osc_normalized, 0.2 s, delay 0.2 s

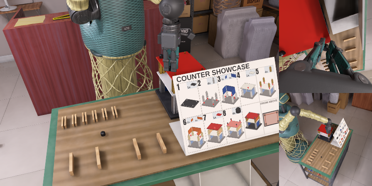R 738 -10 1046, -1 -1 -100, 71 -71 0, 16. Camera 1474 -425 1491, -78 29 -56, 39 92 -8

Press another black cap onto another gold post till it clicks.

[-0.001, 0.004, -0.043, 0.000, 0.000, 0.000, 0.86]
